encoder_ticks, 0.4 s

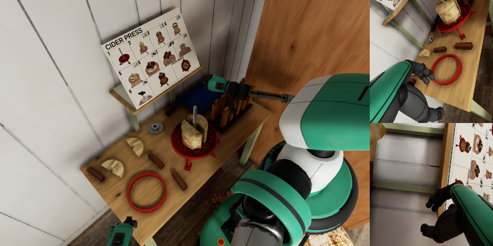R joints 24 48 -35 116 -4 -49 -2, 575 -239 336, 70 -51 -51, 67 71 20, 33, tips 15 23 125, 23 71 125, 6 71 125, -10 41 66, -21 39 60. L joints 72 111 -97 99 144 -50 -89, 302 500 261, 9 -8 -99, -68 72 -12, 58, tips 15 -10 124, 24 -83 125, 6 -83 125, -10 -40 66, -21 -39 60. Torso joints 342. Base. Camera 38 474 1168, 43 -42 -80, -71 -71 -1
2321,2598,1651,3371,2001,1485,2029,33,15,23,125,23,71,125,6,71,125,-10,41,66,-21,39,60,2865,3315,943,3178,3689,1477,1030,58,15,-10,124,24,-83,125,6,-83,125,-10,-40,66,-21,-39,60,342,0,0,2048

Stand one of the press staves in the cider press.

2285,2547,1736,3360,2162,1302,2157,33,15,22,124,23,71,125,6,71,125,-10,41,66,-21,40,60,2865,3315,944,3178,3688,1477,1030,58,15,-11,124,24,-83,125,6,-83,125,-10,-40,66,-21,-39,59,342,0,0,2048
